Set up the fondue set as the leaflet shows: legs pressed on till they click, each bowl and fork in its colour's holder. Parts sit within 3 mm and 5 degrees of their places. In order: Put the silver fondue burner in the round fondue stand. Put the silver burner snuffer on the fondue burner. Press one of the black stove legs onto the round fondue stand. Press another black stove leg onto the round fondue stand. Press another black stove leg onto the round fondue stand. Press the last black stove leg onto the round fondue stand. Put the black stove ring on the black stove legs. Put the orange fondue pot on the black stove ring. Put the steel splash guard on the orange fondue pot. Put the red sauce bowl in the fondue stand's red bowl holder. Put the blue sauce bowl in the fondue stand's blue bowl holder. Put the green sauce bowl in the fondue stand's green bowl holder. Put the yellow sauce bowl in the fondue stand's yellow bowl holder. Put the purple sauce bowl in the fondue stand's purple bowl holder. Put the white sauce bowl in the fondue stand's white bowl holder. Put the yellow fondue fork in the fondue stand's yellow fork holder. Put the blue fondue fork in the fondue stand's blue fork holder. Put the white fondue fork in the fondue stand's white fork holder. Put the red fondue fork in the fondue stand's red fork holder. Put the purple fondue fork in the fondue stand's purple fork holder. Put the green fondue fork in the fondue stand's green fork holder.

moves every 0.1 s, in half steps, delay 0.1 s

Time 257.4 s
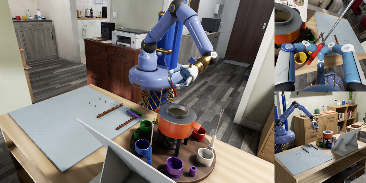C526 R544579434421543456456510589006t500483632i507505630m495505631e555499511

R554508465485474525500
R558514464485474525500
R560520466487474525500
R561534468487474525500
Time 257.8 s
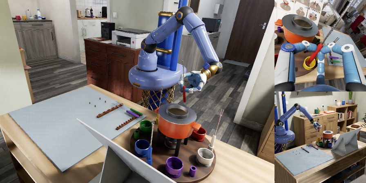C526 R556580425424523439439508579006t500483632i507505630m495505631e565508509

R557548470488474523500
R540558478491480518500
R522560486496488509500
R507548495
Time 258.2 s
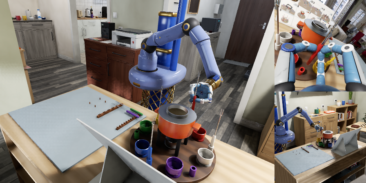C526 R567589420432507427427504569006t500483632i507505630m495505631e575521506

R502530498
R498514500
hold
hold
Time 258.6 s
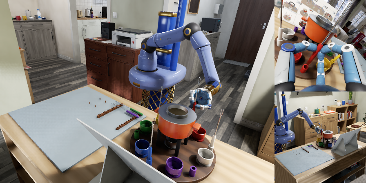C526 R567595419433507426426504568006t500483632i507505630m495505631e577527504

hold
R500512500495498507500
R502524498491498514500
R502528498492500512500
R500524500497500505500
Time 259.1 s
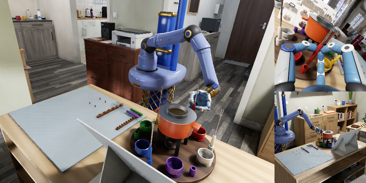C526 R567597419433502426426502567006t500483632i507505630m495505631e579532503

R498518500
R500516500
R500516500
R498516500
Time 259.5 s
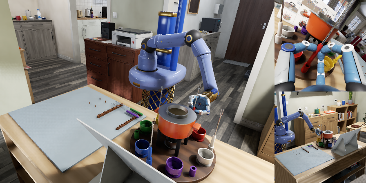C526 R567602419433499426426502567006t500483632i507505630m495505631e581536502

hold
R500502500
hold
hold
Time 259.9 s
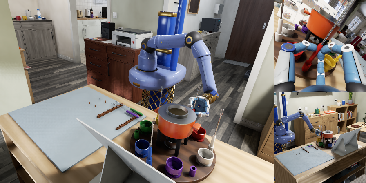C526 R567604419433499426426502567006t500483632i507505630m495505631e581538502

R500510500
R498520500
R498524500
R498520500
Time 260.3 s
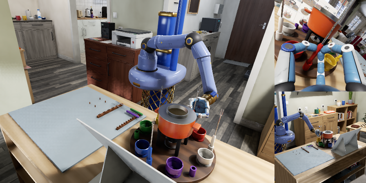C526 R567606419433499426426502567006t500483632i507505630m495505631e581540502

R500516500
R500514500
hold
hold
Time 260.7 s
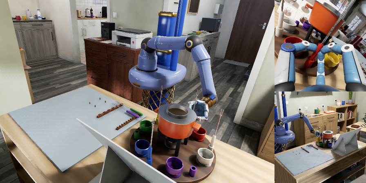C526 R567610418433499426426502567006t500483632i507505630m495505631e582544501

hold
Rt500512492i489492490m511491489
Rt500506496i497497496m502497495
Rt500499500i507503501m491503501
Rt500496500i511505502m487505502
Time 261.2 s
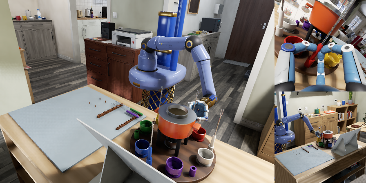C526 R567610419433499426426502567006t500483632i507505630m495505631e582543501

Ri512505503m486505502
Rt500497500i510504502m489504502
Rt500499500i503501501m496502501
Rm500500501
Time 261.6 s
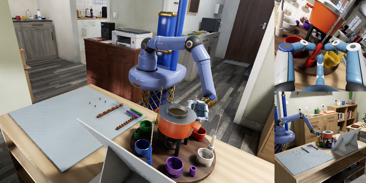C526 R567610418433499426426502567026t500479632i518511632m482510632e582543501

Rm502499500
hold
hold
hold
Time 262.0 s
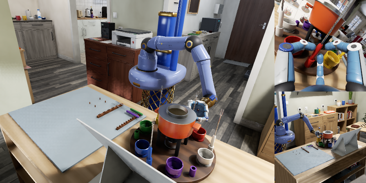C526 R567610418433499426426502567026t500479632i518510633m482510633e582543501

R505500507
R513500514
R518498521
R519494525t500499500i501501500m499501500
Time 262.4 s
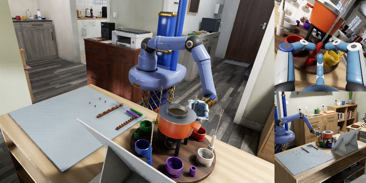C526 R569610420433499426426502567026t500479632i518510633m482510633e582543502

R513478534504506497500
R502458540505512495500
R476448543511520492500
R451448540516528489500
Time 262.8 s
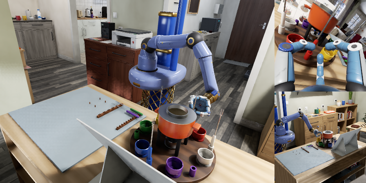C526 R571606427431502428428502569028t500478632i519511633m481511633e583538505

R434456538517532484500
R429464534517534484500
R429472534517532484500
R429476534517532482500
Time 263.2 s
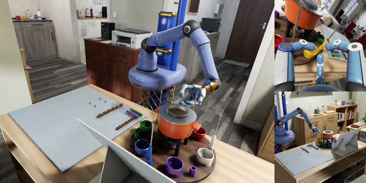C526 R557597436418519446445499584028t500478632i519511633m481511633e573520505

R430478536517532480500
R432482538517532480500
R434484538517532480500
R438486539516532478500
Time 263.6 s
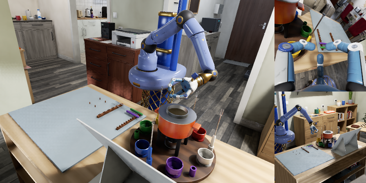C526 R544594443413533464461495592028t500478632i519511633m481511633e564511505

R442490538514530479500
R447492539512530477500
R449494539512530477500
R452494536511530475500
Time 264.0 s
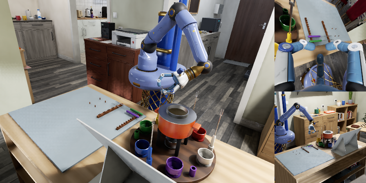C526 R533592452414549487479491597028t500478632i519511633m481511633e553503506

R456496535511530475500
R461498532509530474500
R467500529507528474500
R469500527505528475500
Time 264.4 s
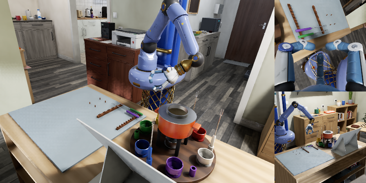C526 R524592460424564508498485599028t500478632i519511633m481511633e543497507

R472502524505528473500
R473502520503528473500
R476504513503528473500
R479504508501528473500
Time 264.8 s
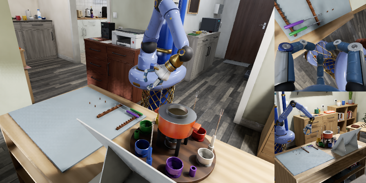C526 R518593466442578524515481597028t500478632i519511633m481511633e532493510

R478506502498528472500
R479508498497528472500
R478508492497528472500
R477510486495528473500
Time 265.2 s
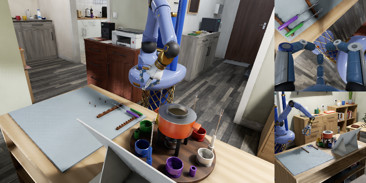C526 R514595467462587532528478593028t500478632i519511633m481511633e525493510

R474512481493528475500
R473514477491528475500
R470518471491526475500e461514489
R465522468489526474500e458518486
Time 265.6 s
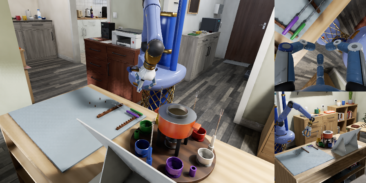C526 R510597463485593533542476587028t500478632i519511633m481511633e517494509

R460528463489528476500
R453536460487530476500
R449550459487528478500
R450560463488526482500
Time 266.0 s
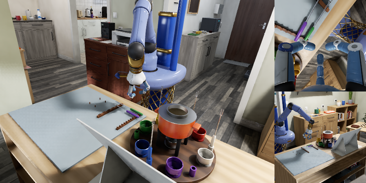C526 R503603455508596527554473580028t500478632i519511633m481511633e507499505

R462564473491520487500
R478560484493512493500
R491544494495504497500
R498528498
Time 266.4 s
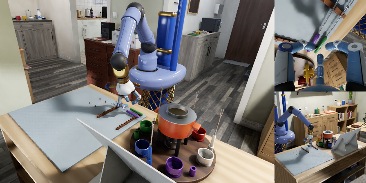C526 R495616449521596519562472573028t500478632i519511633m481511633e497508500

hold
R502504502
hold
hold
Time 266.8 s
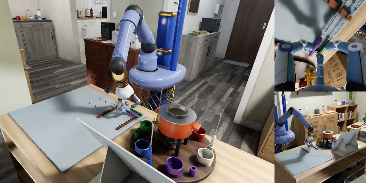C526 R495620448521596518562472573028t500478632i519511633m481511633e496510499

R502518502
R507536505
R509538506
R507526507
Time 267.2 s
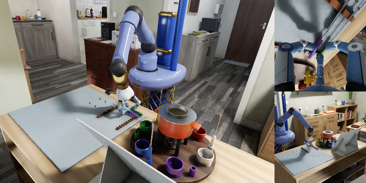C526 R496624449521596518562472573028t500478632i519511633m481511633e496512497

R503516505
R503512504
hold
R500502500
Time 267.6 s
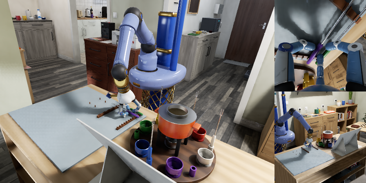C526 R496628450521596518562472573028t500478632i519511633m481511633e496513497

hold
Rt500505500i496497500m505497500
R500500500
Rt500505500i495497500
Rt500504500i495497499m505497499
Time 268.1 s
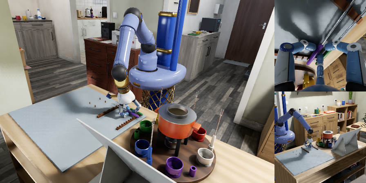C526 R496628450521596518562472573020t500482632i516509633m485509633e496513497

Rt500498500i495497499m505497499
Rt500498500i499500500
Rm505497500
Rm504497500
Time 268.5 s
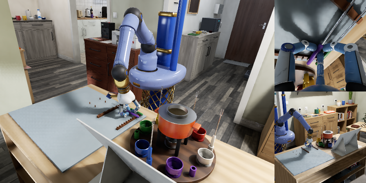C526 R497628450521596518562472573015t500481633i513507633m488507633e496513497

Ri501500500m504497500
Rm505496499
Rm505496499
Rt500502499i499499499m501498498
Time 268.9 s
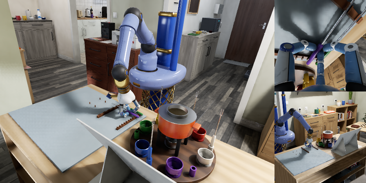C526 R497628450521596518562472573014t500481633i514508633m492506634e496513497

R498496500t500507497i492496495m507494493
R498492500t500511493i486492490m513491487
R500484500t500514491i484491487m516489484
R502476500i488492490m513490487
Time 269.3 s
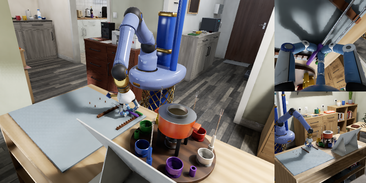C526 R496627450521596518562472573007t500483632i508506630m496505631e496513497

R500470500t500513492i487492490m514489487e512482508
R500466500
R500472500
hold
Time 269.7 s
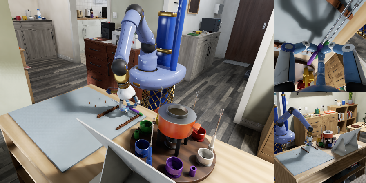C526 R497621450521596518562473573006t500484631i508506630m496505631e497509499

hold
hold
hold
R498468502
R497434505500500502500
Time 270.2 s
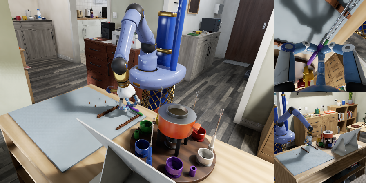C526 R496620450521596518562472573006t500484631i508506630m496505631e498507500

R493406514503498505500
R488398523505496507500
R482396532508496511500
R478400541511494516500
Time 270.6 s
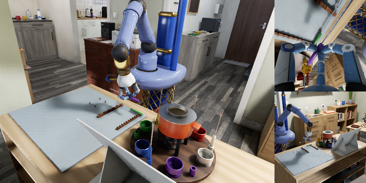C526 R495603452518596520562474574006t500484631i508506630m496505631e501500507

R471406551514492522500
R464412554519492525500
R459422553522492528500
R456434547525492532500
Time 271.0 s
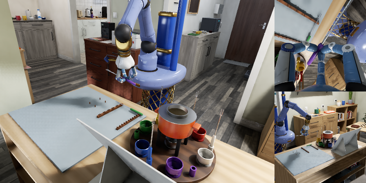C526 R489583463503596528563476574006t500484631i508506630m496505631e506491516

R457446541525492534500
R458456533525492534500
R460462522523492534500
R462468514523494532500
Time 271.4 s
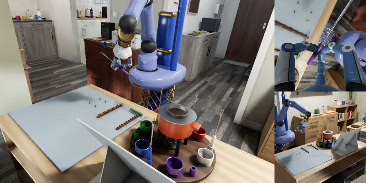C526 R480571472481589542564478574006t500484631i508506630m496505631e510488519

R477480507514496522500
R490494502
hold
hold
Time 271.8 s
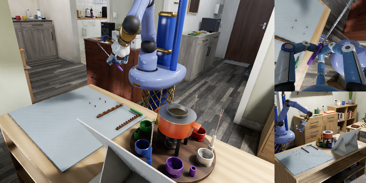C526 R474566474467580550565481573006t500484631i508506630m496505631e512489517

hold
hold
B500501500
B500505500
B501510500
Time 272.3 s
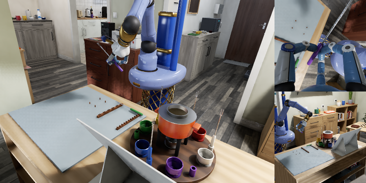C526 R474567474467580550565481573006t500484631i508506630m496505631e512489516

B502517500
B503523500
B503528500
B504533500
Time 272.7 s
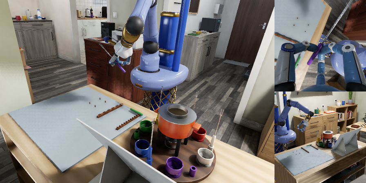C526 R480567468467580550565481573006t500484631i508506630m496505631e519489510

B504538500
B505543500
B505548500
B506552500
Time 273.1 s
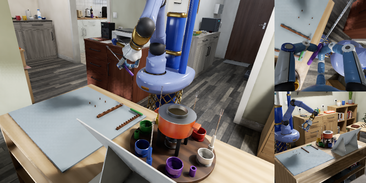C526 R490567459467580550565481573006t500484631i508506630m496505631e527489501

B506554500
B506556500
B507558500
B507560500
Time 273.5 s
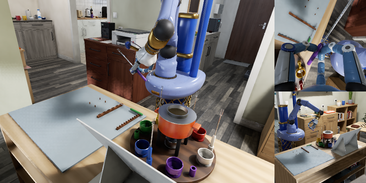C526 R508567441467580550565481573006t500484631i508506630m496505631e548489481

B507562500
B507562500
B507561500
B507560500
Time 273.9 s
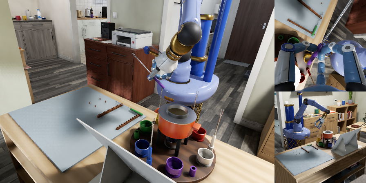C526 R524567425467580550565481573006t500484631i508506630m496505631e561489467

B506559501
B506556501
B506554500
B506551500
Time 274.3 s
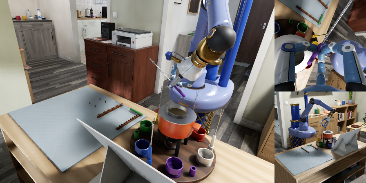C526 R541567408467580550565481574006t500484631i508506630m496505631e579489450

B505548500
B505543500
B504538500
B504533500
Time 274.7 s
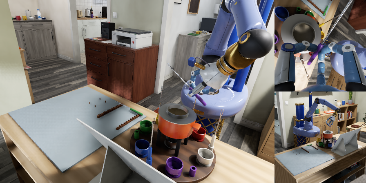C526 R556567393467580550565481574006t500484631i508506630m496505631e593489436

B503528500
B503523500
B502517500
B501511500
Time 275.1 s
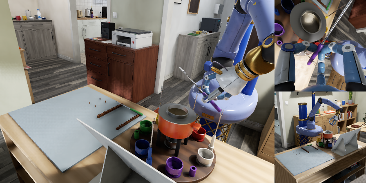C526 R564567385467580550565481574006t500484631i508506630m496505631e602489427

hold
hold
hold
hold
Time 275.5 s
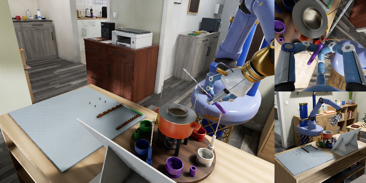C526 R566567383467580550565481574006t500484631i508506630m496505631e604489425

hold
hold
R485490499507496513500
R473482495516494527500
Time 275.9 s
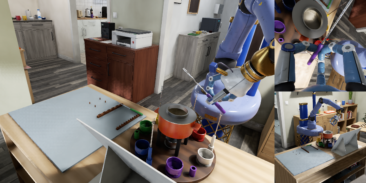C526 R566566383466579550565481574006t500484631i508506630m496505631e604489426

R469482488519492533500
R472486481519490535500
R477490476517490535500
R480496469515490536500
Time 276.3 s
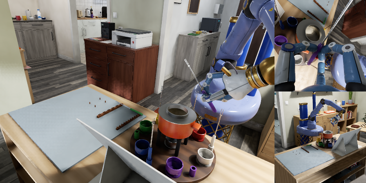C526 R559562381446562557565487575006t500484631i508506630m496505631e606493420

R484504462515488536500
R487512456515486536500
R492524451513484536500
R498536447511484535500
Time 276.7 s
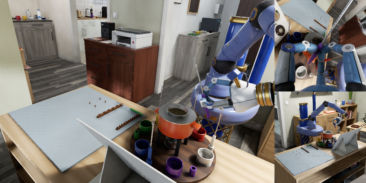C526 R555564371427537557560495580006t500484631i508506630m496505631e610504407

R501552445511482535500
R503568444511480533500
R503588453508482529500
R501598465505484524500
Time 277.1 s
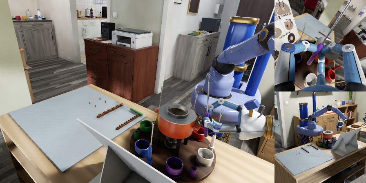C526 R555576359415515550551502586006t500484631i508506630m496505631e615521395

R494592481503488514500
R491576494503492505500
R492552502
R498534500500498500500
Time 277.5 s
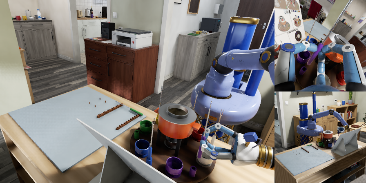C526 R554592356411508545545504589006t500484631i508506630m496505631e617534389

R500516500
hold
hold
hold
R498518502503500505500
